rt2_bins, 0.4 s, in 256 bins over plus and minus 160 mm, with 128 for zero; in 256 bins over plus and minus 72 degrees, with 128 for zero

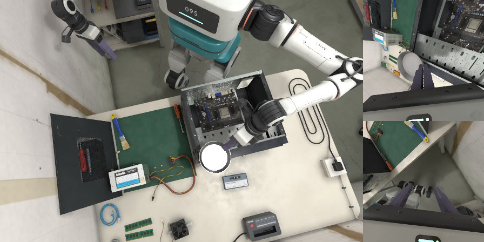R 346 -320 921, 0 35 -94, 1 -94 -35, 76. L 456 344 974, 42 -15 -90, -84 30 -45, 3. Base. Camera 616 242 1802, -19 -12 -97, -51 86 -1

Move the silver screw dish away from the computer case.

0 129 128 128 128 128 128 103 128 129 128 128 128 128 249 128 128 119
